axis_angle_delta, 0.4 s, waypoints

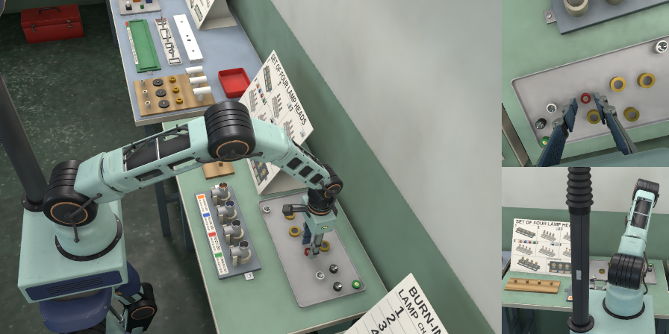R 598 -18 45, -1 0 -100, -4 100 0, 40. Base. Camera 203 -697 1182, 20 65 -73, 97 -25 4

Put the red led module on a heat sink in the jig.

position: 0.0 0.0 -1.3; rotation: -0.68 -0.72 -0.14 0.2
